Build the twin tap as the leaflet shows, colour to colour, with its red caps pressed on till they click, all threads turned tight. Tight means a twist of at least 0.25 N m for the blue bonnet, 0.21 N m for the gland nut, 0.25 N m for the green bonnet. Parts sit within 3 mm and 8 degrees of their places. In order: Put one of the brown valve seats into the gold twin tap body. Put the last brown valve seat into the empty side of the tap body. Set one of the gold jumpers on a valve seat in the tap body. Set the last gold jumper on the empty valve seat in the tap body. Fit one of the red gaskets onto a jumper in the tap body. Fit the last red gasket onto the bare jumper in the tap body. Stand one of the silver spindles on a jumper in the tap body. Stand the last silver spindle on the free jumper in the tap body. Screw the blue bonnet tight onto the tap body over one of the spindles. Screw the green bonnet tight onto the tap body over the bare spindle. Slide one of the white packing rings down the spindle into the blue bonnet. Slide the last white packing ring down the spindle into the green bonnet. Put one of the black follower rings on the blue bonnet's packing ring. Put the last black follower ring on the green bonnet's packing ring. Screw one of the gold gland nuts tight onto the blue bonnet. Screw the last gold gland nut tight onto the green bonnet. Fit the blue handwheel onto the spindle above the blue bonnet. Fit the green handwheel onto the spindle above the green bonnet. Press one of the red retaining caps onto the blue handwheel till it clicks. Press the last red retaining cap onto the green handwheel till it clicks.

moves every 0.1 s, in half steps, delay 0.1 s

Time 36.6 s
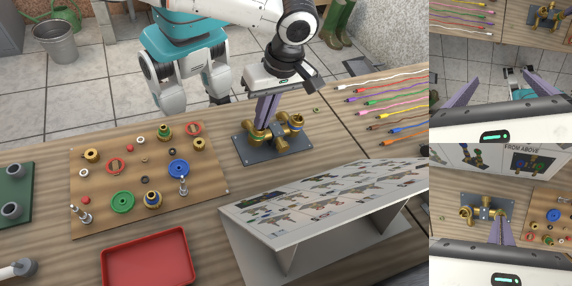C556 R530621346500600500405500468005e456542357 L575565437500600500418500443128e600519504

R500504500
hold
hold
R500500500500500500540
R500500500500500500540
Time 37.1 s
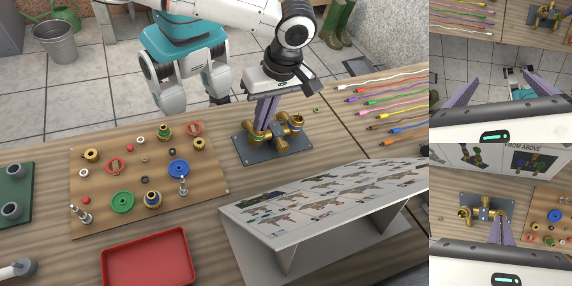C556 R530622346500600500405500468005e456543357 L575565437500600500418500443128e600519504

R500500500500500500540
R500500500500500500540
R500500500500500500528
hold
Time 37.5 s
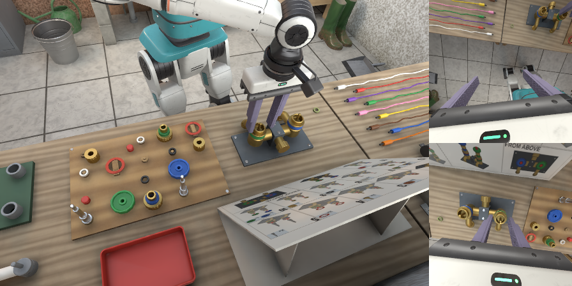C556 R530622346500600500405500468045e456543357 L575565437500600500418500443128e600519504

hold
hold
R497490501
R496474500
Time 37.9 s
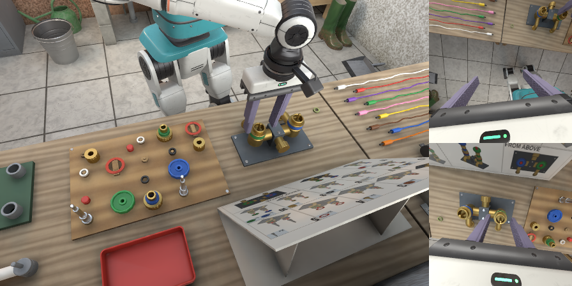C556 R530622346500600500405500468058e456543357 L575565437500600500418500443128e600519504

R488464504
R474468507
R454480512
R433500516
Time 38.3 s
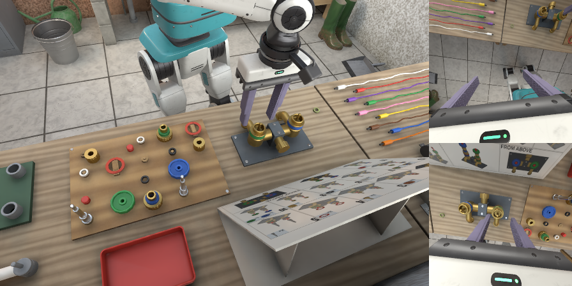C556 R525615347500600500405500468058e453540357 L575565437500600500418500443128e600519504

R419518519
R409532521e413504495
R407542522e414508499
R408548523
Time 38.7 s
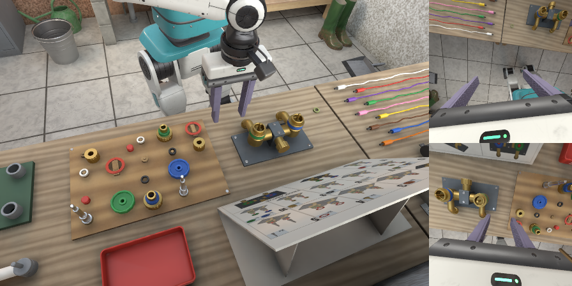C556 R507620352500600499405500468058e436540355 L575565437500600500418500443128e600519504

R416550520
R428552518
R449548514
R471538508
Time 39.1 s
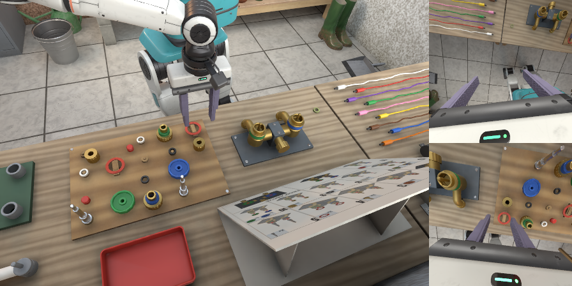C556 R490631356500600500405500468058e419544356 L574565437500600500418500443128e600519504

R487524501
hold
R500502500
hold
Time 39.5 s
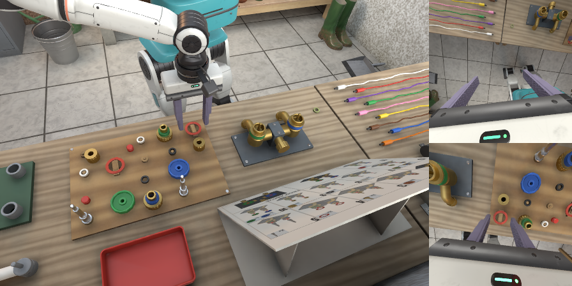C556 R488635357500600500405500468058e416547356 L575565437500600500418500443128e600519504

hold
R500514500
R500526500
R500526500
R500518500
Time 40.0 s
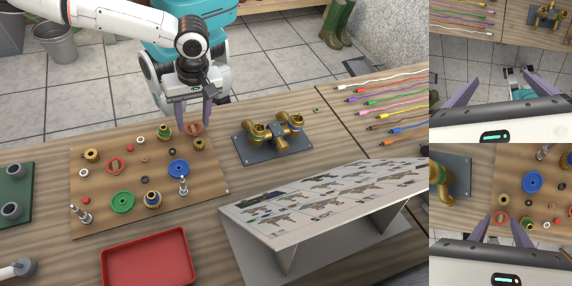C556 R488638357500600500405500468058e416548356 L575565437500600500418500443128e600519504

R500510500
hold
hold
hold
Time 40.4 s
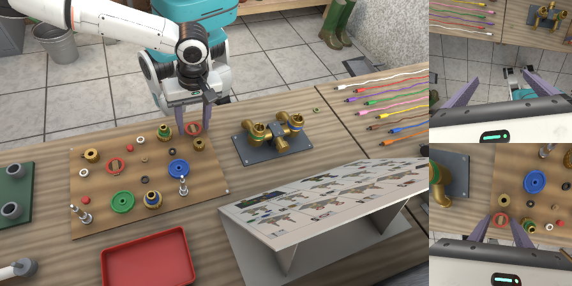C556 R488641357500600500405500468058e417549355 L575565437500600500418500443128e600519504

R500500500500500500460
R500500500500500500460
R500500500500500500460
R500500500500500500460
R500500500500500500490
R500500500500500500490
R500490500500500500490
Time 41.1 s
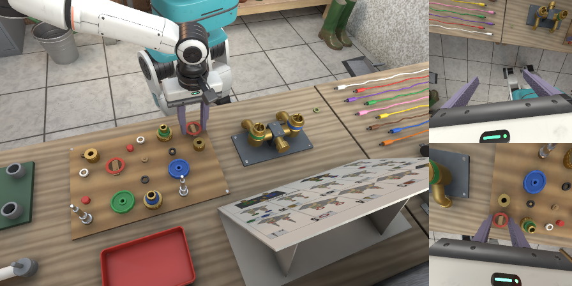C556 R488641357500600500405500468045e417549355 L575565437500600500418500443128e600519504

R503472499e498482504
R515456500
R532448502
R552446500
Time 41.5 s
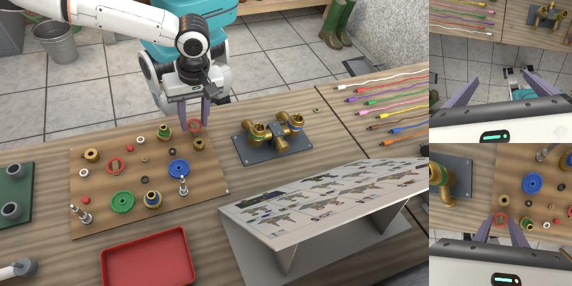C556 R489635356500600500405500468045e417547356 L574565437500600500418500443128e600519504

R572448497
R587454499
R595462500
R600468500e593482505
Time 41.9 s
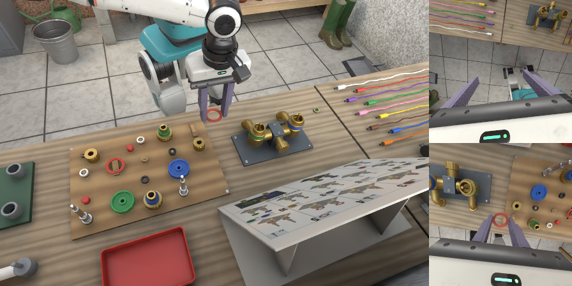C556 R504624356499600500405499468045e431541355 L575565437500600500418500443128e600519504

R600472498e595486511
R601474496e593492516
R600478498
R600480498
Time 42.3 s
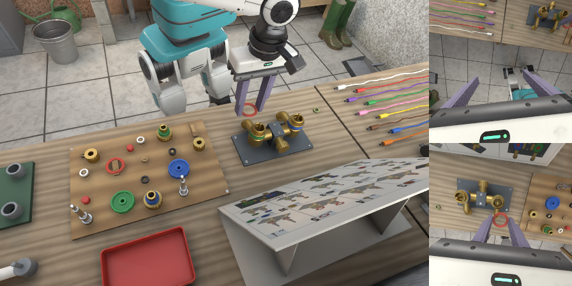C556 R525618356499600500405499468045e452539357 L575565437500600500418500443128e600519504

R602482498
R594486497
R579494498
R557500497
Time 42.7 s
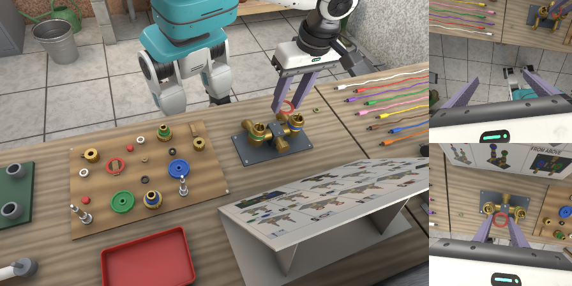C556 R547614356499600501405499468045e473541364 L575565437500600500418500443128e600519504

R534508497
R519510497
hold
hold
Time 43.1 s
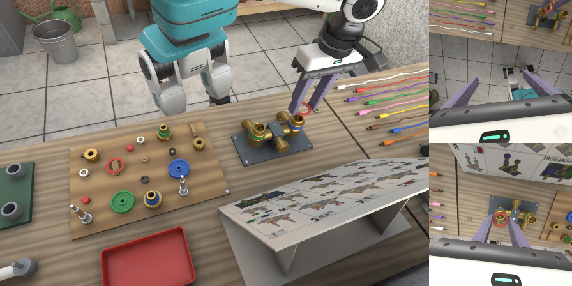C556 R556615355500600500405500468045e482544369 L575565437500600500418500443128e600519504

hold
hold
hold
R500512500
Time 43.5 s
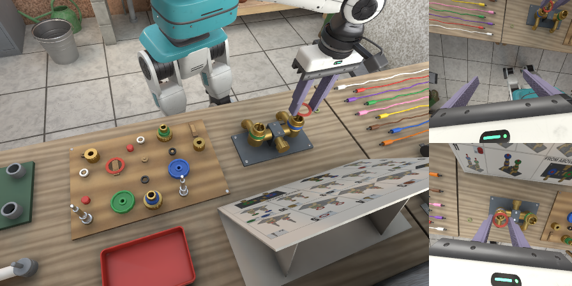C556 R556615355500600500405500468045e482545369 L575565437500600500418500443128e600519504

R498526499
R498532499
R501530498
R502524501
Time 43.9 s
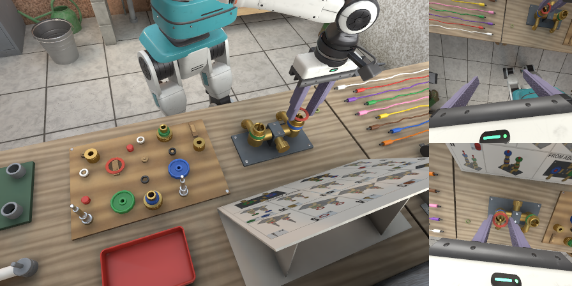C556 R556620355500600500405500468045e482547369 L575565437500600500418500443128e600519504

R500518500
R500514500
R500514500
R500512500
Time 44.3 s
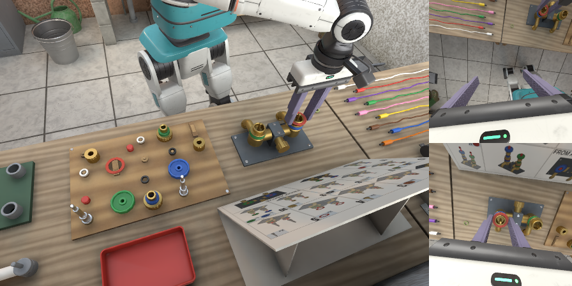C556 R556624355500600500405500468045e482549368 L575565437500600500418500443128e600519504

R500510500
hold
hold
R500502500500500500513
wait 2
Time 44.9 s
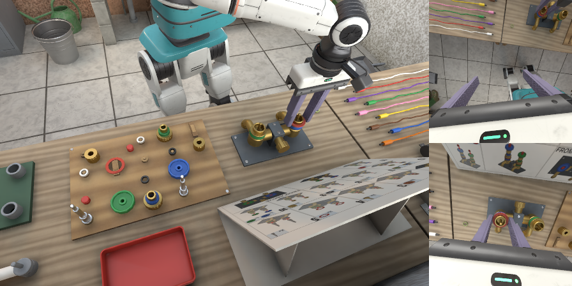C556 R556626355500600500405500468045e482550368 L575565437500600500418500443128e600519504

hold
hold
hold
R500496500
R498480499
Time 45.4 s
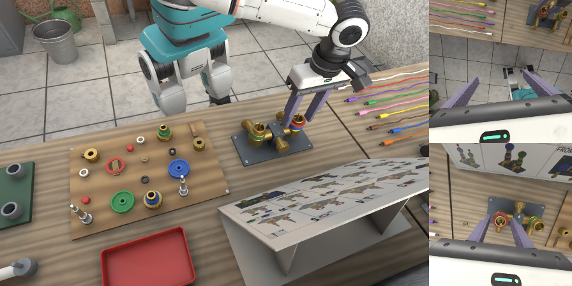C556 R556626355500600500405500468058e482550368 L575565437500600500418500443128e600519504

R493462497
R479452494
R463450491
R443458486e443462475
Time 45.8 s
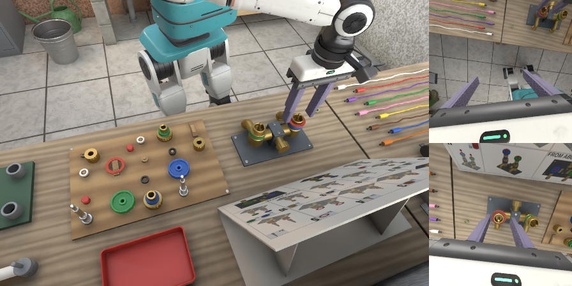C556 R554619354500600500405500468058e480546367 L575565437500600500418500443128e600519504

R428470481e426466470
R412482477e412474466
R400490474
R395498472
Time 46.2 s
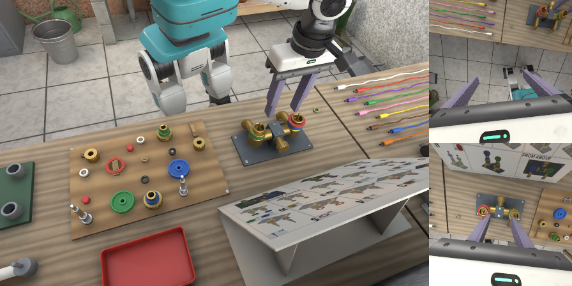C556 R539612351500600500405500468058e464539361 L575565437500600500418500443128e600519504

R393504471
R392510473
R393512471
R395516472e403510499
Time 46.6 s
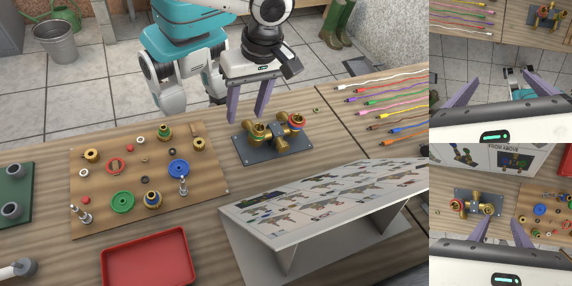C556 R515613345501600500405500468058e441539355 L575565437500600500418500443128e600519504

R395520472e405510506
R394520474
R394522474
R397524473
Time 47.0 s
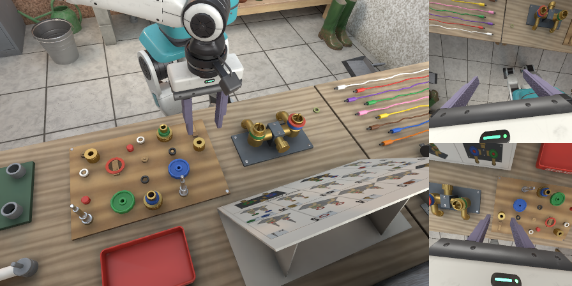C556 R492617339501600500405501468058e419542357 L575565437500600500418500443128e600519504

R397524471
R397524473
R394526474
R397530473e430526539
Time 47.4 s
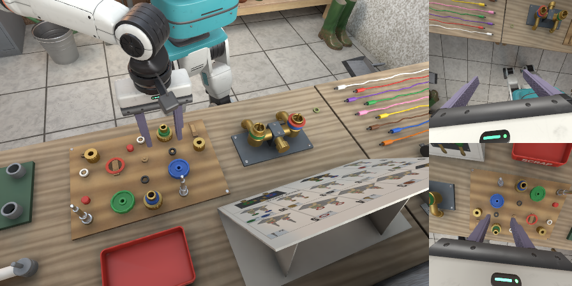C556 R470622333500600500405500468058e400549362 L575565437500600500418500443128e600519504

R401534473
R413536475
R424540480
R451538489
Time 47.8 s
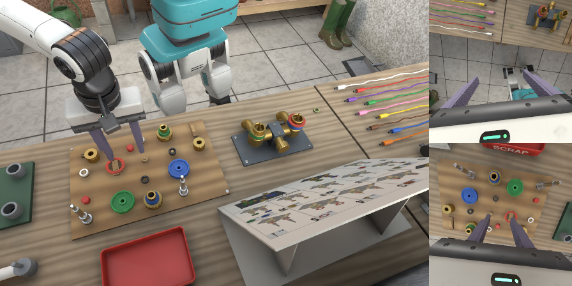C556 R448629327500600500405501468058e387555370 L575565437500600500418500443128e600519504

R474530494
R491516496
hold
hold
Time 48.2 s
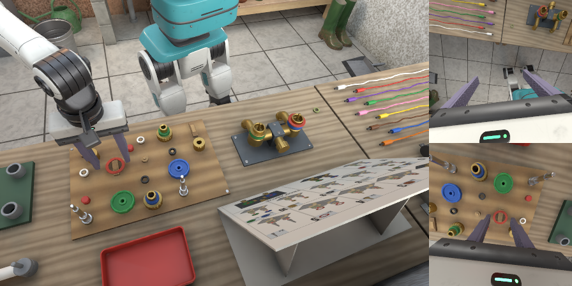C556 R441635326500600500405500468058e384558373 L575565437500600500418500443128e600519504

hold
hold
R502512501
R502524501
R500526500
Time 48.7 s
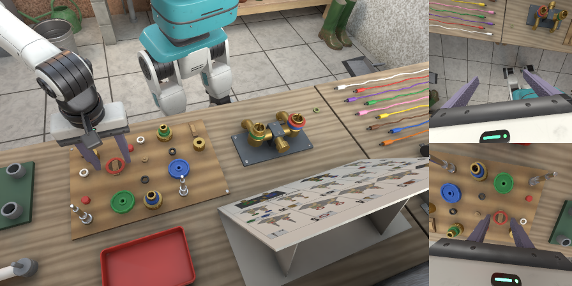C556 R441637326500600500405500468058e384558373 L575565437500600500418500443128e600519504

R500520500
hold
hold
hold
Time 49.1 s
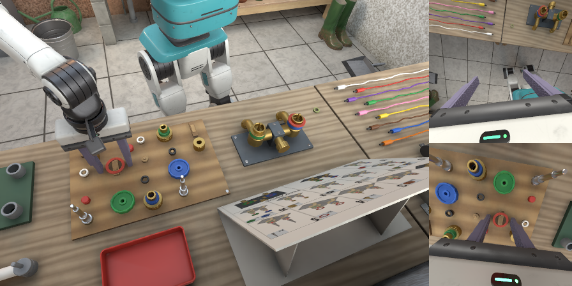C556 R441640326500600500405500468058e384558372 L575565437500600500418500443128e600519504

R500500500500500500460
R500500500500500500460
R500500500500500500460
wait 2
R500500500500500500490
R502492501500500500490
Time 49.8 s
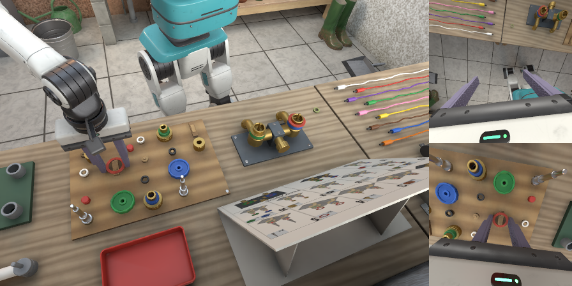C556 R441640326500600500405500468045e384558372 L575565437500600500418500443128e600519504

R508478501500500500490
R526466506
R551460512
R575462518e540468471
